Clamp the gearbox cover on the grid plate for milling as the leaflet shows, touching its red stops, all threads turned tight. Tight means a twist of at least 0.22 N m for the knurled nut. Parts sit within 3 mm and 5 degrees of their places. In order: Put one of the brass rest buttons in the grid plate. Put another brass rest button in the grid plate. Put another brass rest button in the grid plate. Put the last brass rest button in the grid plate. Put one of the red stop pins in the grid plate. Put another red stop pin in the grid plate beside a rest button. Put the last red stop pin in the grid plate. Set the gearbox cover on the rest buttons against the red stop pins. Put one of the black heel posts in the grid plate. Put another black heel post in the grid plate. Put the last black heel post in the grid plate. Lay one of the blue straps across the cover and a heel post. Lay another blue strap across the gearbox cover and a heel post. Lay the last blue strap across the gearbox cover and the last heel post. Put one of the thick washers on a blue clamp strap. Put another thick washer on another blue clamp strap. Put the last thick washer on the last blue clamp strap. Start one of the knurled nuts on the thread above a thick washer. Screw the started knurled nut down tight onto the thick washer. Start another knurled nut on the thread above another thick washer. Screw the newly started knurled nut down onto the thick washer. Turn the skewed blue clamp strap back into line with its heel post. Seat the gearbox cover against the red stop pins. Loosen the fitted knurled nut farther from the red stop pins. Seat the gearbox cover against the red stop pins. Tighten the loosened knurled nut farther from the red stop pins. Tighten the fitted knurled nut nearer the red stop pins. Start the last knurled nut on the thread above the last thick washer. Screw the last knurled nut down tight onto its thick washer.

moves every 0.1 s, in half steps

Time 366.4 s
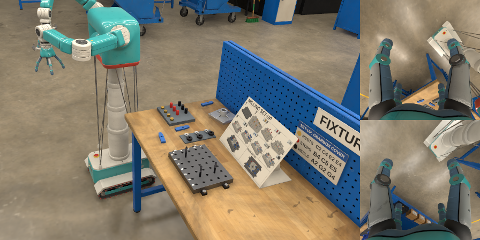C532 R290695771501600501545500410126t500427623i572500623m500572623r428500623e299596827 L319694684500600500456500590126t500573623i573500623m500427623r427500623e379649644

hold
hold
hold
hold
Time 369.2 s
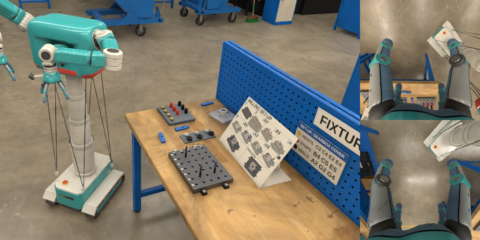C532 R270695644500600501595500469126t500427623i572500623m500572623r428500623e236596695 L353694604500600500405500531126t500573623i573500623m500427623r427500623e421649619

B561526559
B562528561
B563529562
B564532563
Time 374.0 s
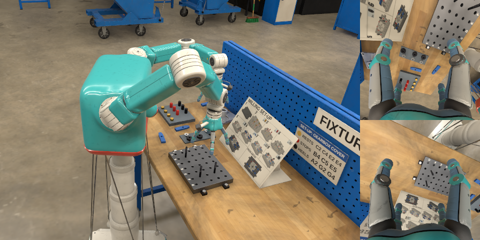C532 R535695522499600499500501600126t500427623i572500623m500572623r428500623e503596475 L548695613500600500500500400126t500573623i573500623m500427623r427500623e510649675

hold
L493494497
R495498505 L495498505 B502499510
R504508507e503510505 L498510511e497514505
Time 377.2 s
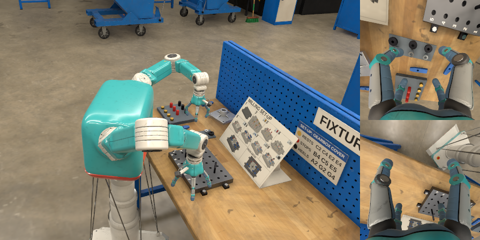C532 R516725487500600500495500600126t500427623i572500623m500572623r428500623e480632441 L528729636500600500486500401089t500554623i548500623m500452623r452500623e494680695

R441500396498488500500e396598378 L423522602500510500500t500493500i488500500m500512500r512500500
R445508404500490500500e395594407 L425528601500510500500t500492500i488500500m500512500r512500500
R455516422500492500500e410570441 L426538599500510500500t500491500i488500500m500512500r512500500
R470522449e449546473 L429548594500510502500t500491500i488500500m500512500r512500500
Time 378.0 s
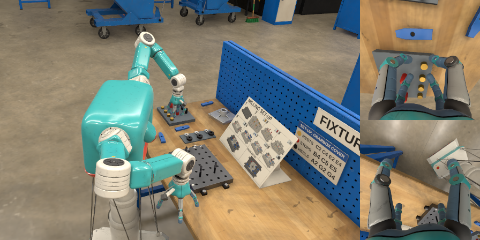C532 R504729467499600500487500599126t500427623i572500623m500572623r428500623e455654418 L502751670500600500472500404047t500531623i529500623m500471623r471500623e452654700

R498498500 L492536510t500497500i499500500m500501500r501500500
Lt500495499i493500498m500507498r507500498
L498500500500500500500t500488497i487500495m500513495r513500495
Lt500499500i501500500m500499500r499500500
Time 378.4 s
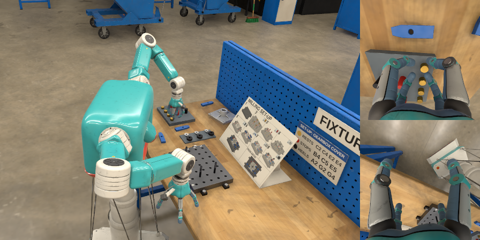C532 R504729467499600500488500599126t500427623i572500623m500572623r428500623e455654418 L501754671500600500472500404029t500523621i519500620m500481620r481500620e454656701

L500498500i506500502m500494502r494500502
hold
hold
R500496500
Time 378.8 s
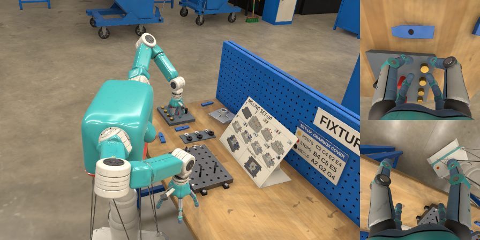C532 R504729467499600500488500599126t500427623i572500623m500572623r428500623e455654418 L501754671500600500472500404042t500528623i527500623m500473623r473500623e454656701

hold
hold
hold
L498498500500478500500
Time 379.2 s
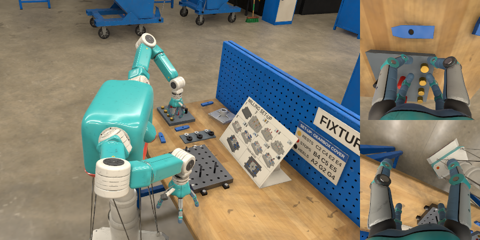C532 R504729467499600500488500599126t500427623i572500623m500572623r428500623e455654418 L501754671500600500474500404043t500528623i528500623m500472623r472500623e454656701

L498498500500456500500
L498498498500446500500
L500498498500452500500
L500498500500470500500
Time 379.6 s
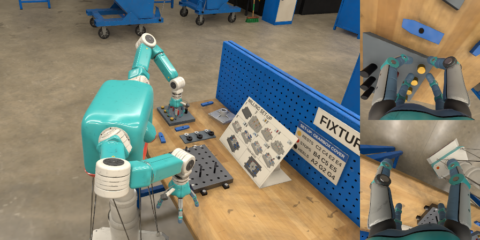C532 R504729467499600500488500599126t500427623i572500623m500572623r428500623e455654418 L501754671500600500509500400043t500528623i528500623m500472623r472500623e454656701

hold
L498498500
hold
hold
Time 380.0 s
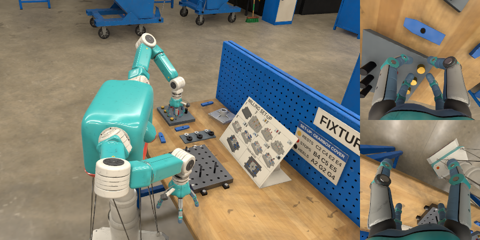C532 R504729467499600500488500599126t500427623i572500623m500572623r428500623e455654418 L501754671500600500511500401043t500528623i528500623m500472623r472500623e454656701

hold
L498496500
hold
L498496500
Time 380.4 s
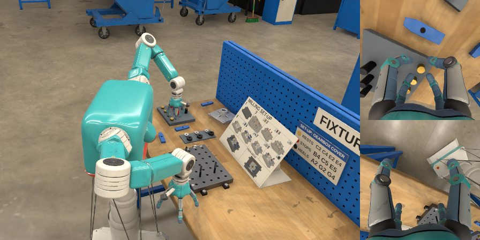C532 R504729467499600500488500599126t500427623i572500623m500572623r428500623e455654418 L501754671500600500511500401043t500528623i528500623m500472623r472500623e454656701

hold
hold
hold
hold
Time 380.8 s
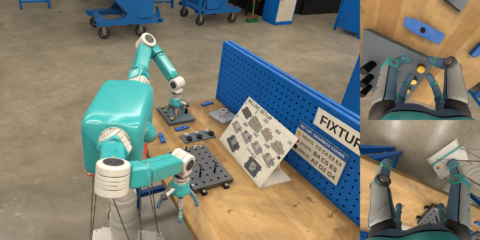C532 R504729467499600500488500599126t500427623i572500623m500572623r428500623e455654418 L501754671500600500511500401043t500528623i528500623m500472623r472500623e454655701

hold
hold
L493492504500508500500
L487488507500520500500
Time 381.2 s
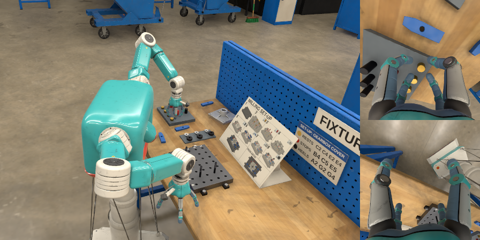C532 R504729467499600500488500599126t500427623i572500623m500572623r428500623e455654418 L500753671500600500507500400043t500528623i528500623m500472623r472500623e453655701

L483490508500538500500
L486494509500548500500
L486500511500538500500
L486504509500522500500
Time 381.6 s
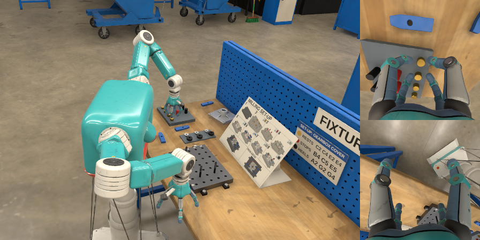C532 R504729467499600500488500599126t500427623i572500623m500572623r428500623e455654418 L497753673500600500478500402043t500528623i528500623m500472623r472500623e451651699

L489502505
hold
hold
hold
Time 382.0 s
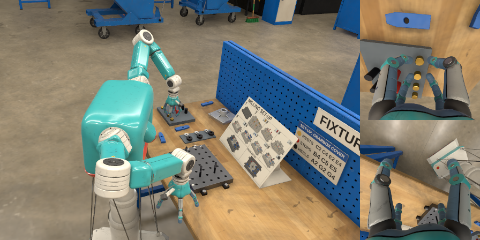C532 R504729467499600500488500599126t500427623i572500623m500572623r428500623e455654418 L496753674500600500477500403043t500528623i528500623m500472623r472500623e450650699

L500506502t500496501i495500500m500505500r505500500
L500518502
L500526502t500496500i495500500m500505500r505500500
L500530502t500497499i496500499m500504499r504500499
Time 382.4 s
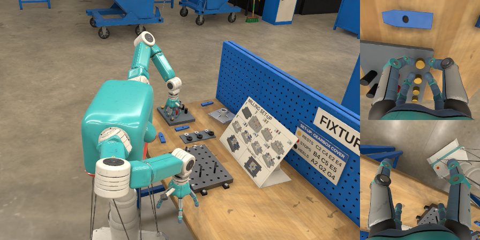C532 R504729467499600500488500599126t500427623i572500623m500572623r428500623e455654418 L496757674500600500477500403035t500525624i524500623m500476623r476500623e452653700

L500524500t500492497i489500496m500511496r511500496
L500516498t500498499i497500499m500503499r503500499
Lt500495498i492500497m500508497r508500497
L498500500t500502502i504500502m500496502r496500502
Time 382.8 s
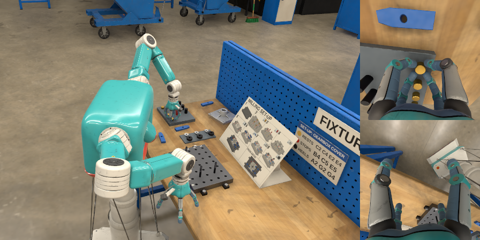C532 R504729467499600500488500599126t500427623i572500623m500572623r428500623e455654418 L497761674500600500477500403023t500520621i517500621m500483621r483500621e454656701

hold
Li505500502r494500502
L500498500t500497500i498500501m500502501r502500501
Lt500494499i496500500m500504500r504500500
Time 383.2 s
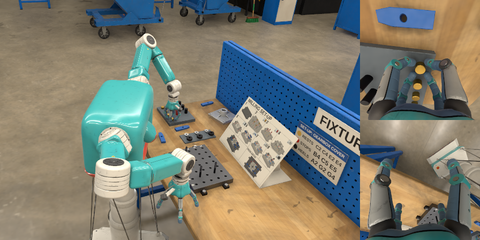C532 R504729467499600500488500599126t500427623i572500623m500572623r428500623e455654418 L497761674500600500477500403027t500520623i520500623m500480623r480500623e454656701

Lt500494500i495500500m500505500
Lt500495500i495500500m500505500r505500500
Lt500501500i495500500m500505500r505500500
Li499500500m500503500r505500500
